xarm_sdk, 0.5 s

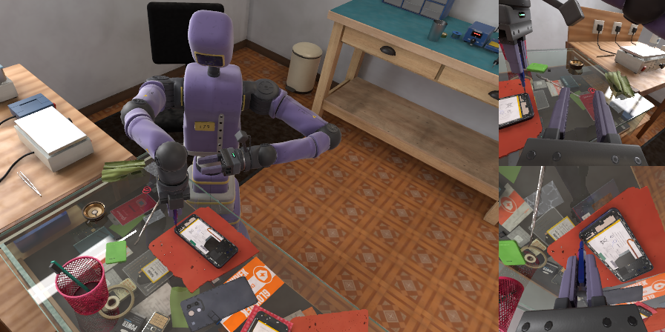R 477 -89 86, 1 -1 -100, -24 97 -1, 9. L 338 -22 103, 26 -97 0, -97 -26 0, 28. Camera 1036 -11 788, -71 11 -69, 7 99 9
right.set_servo_cartesian([477.5, -89.0, 86.4, -179.4, 0.3, -166.2])
right.set_gripper_position(113)
left.set_servo_cartesian([337.7, -22.3, 103.1, 67.7, -89.9, 37.3])
left.set_gripper_position(346)

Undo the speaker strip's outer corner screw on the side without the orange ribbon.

right.set_servo_cartesian([477.3, -88.7, 83.2, -179.7, -0.5, -102.7])
right.set_gripper_position(5)
left.set_servo_cartesian([337.9, -22.1, 103.0, 67.6, -89.9, 37.5])
